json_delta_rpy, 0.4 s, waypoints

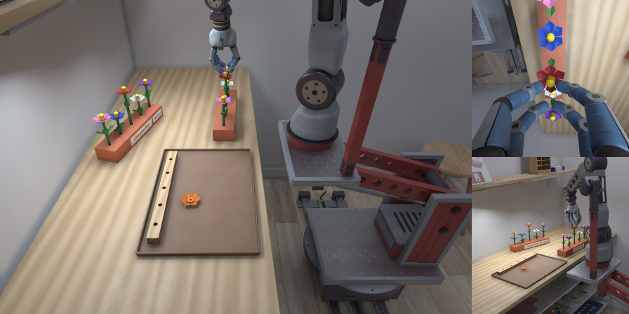R 599 -214 212, -8 -17 -98, 100 -6 -7, 20, tips 18 -18 147, 18 17 147, -18 11 146, -18 -10 147. Base. Camera 576 927 658, -1 -80 -60, -100 1 1

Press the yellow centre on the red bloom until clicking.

{"arm": {"position": {"x": -0.3, "y": 0.2, "z": 7.4}, "thumb": {"thumb_x": 0.0, "thumb_y": -0.4, "thumb_z": 0.0}, "index": {"index_x": 0.0, "index_y": 0.8, "index_z": 0.0}, "middle": {"middle_x": 0.0, "middle_y": 5.6, "middle_z": 0.0}, "ring": {"ring_x": 0.0, "ring_y": -7.3, "ring_z": 0.0}}, "base": {"forward": 0.0, "left": -0.2, "turn_left": 0.0}}
